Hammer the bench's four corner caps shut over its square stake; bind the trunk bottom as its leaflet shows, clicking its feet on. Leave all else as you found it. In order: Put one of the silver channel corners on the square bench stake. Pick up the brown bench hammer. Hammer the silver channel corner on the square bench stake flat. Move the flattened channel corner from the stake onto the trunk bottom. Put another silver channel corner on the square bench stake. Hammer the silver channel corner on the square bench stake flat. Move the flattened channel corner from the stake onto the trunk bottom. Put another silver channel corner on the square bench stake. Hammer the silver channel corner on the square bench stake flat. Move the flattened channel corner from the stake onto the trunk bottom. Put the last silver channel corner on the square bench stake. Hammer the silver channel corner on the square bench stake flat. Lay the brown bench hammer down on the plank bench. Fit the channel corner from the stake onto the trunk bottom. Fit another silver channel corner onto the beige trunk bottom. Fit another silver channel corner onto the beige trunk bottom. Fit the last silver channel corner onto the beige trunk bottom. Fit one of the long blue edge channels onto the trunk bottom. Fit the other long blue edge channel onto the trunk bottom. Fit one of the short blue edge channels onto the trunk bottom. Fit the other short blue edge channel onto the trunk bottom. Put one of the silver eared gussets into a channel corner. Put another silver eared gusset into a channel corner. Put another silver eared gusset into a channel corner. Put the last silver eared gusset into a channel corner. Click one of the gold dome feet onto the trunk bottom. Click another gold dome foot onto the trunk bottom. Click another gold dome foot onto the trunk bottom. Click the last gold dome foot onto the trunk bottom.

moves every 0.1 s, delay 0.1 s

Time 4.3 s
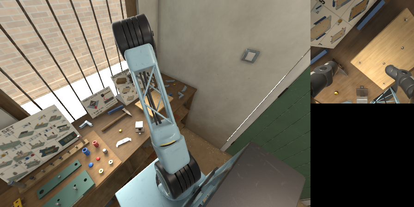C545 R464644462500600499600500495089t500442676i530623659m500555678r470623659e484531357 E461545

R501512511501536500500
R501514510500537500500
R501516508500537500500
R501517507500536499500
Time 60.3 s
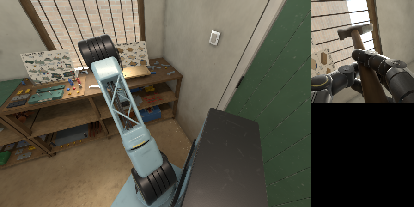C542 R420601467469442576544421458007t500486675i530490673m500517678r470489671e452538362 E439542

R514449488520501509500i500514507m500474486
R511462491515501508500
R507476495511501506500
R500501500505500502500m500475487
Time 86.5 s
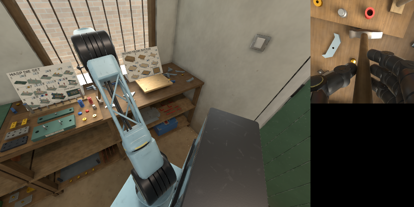C542 R388621452500600500435500576022t500479675i530517677m500524679r470519678e450534356 E439542

Rt500503499
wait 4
Rm500494499
hold
R500499500
hold
hold
Rt500509497i500497499m500491497r500497499
R501499500t500517493i500493497m500487495r500492497
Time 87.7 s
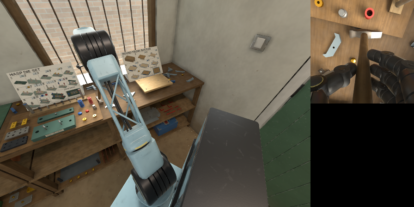C542 R388621452500600500435500576022t500479675i530517677m500524679r470519678e450534356 E439542

Rt500525489i500489496m500482494r500488496
Rm500481493r500491496
Ri500494498m500477492r500494498
Ri500496499m500474491r500497499
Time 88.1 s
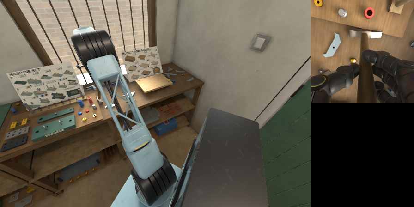C542 R388621452500600500435500576019t500485674i530507674m500527679r470508674e451534356 E439542

Rt500519491m500473491r500498500
hold
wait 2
R500496500
R500494500
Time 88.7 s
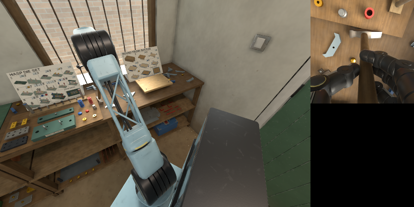C542 R388621452500600500435500576019t500485674i530504673m500527679r470506673e451534356 E439542

R500492500i500499500m500472491r500499500
R500492500
R500492500m500470489
R501491499
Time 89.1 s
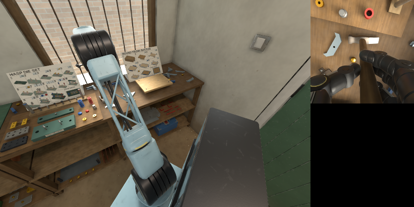C542 R388618453500600500435500576019t500486674i530503673m500529680r470505673e451534356 E439542

R501489499
R500488500
hold
R500496500
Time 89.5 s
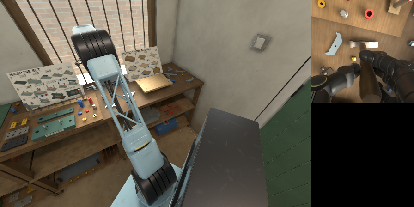C542 R388615452500600500435500576019t500486674i530503673m500529680r470505673e451534356 E439542

hold
hold
R503498499t500517492i500499500m500468488
R506498500
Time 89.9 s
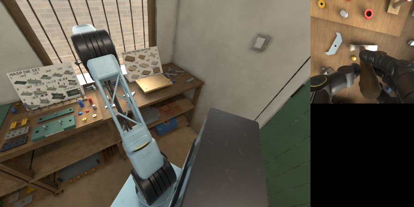C542 R388615453500600500435500576019t500486674i530503673m500529680r470505673e451534356 E439542

R509498500
R508498501t500513494m500479493r500499500
R505498500t500505498m500492498
Rt500500499i500501500m500501500r500501500
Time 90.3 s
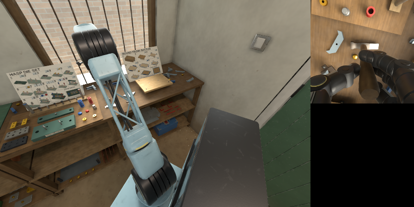C542 R391614453499600500435500576020t500486674i530502673m500529680r470504673e453532355 E439542

Rt500499500
Ri500502500r500502500
Rt500499500i500502500m500500499r500502500
Rt500497499i500504500m500502499r500504500
Rt500491500i500512502m500504499r500512502
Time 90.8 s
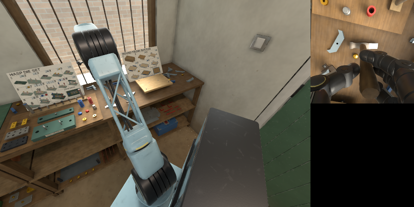C542 R391614453500600500435500576024t500484675i530504673m500531680r470506673e453532355 E439542

Rt500485501i500519504m500505499r500517504
Rt500481501i500521504m500506499r500519504
Rt500479501i500519503m500507499r500517503
Rt500490501i500513502m500504499r500512501
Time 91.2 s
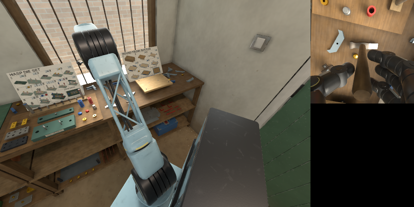C542 R391614453500600500435500576042t500471675i530521676m500536679r470522677e453532355 E439542

Rt500498500m500501499
Rt500503500m500498499
Ri500502500m500498500
Rm500497500r500501500
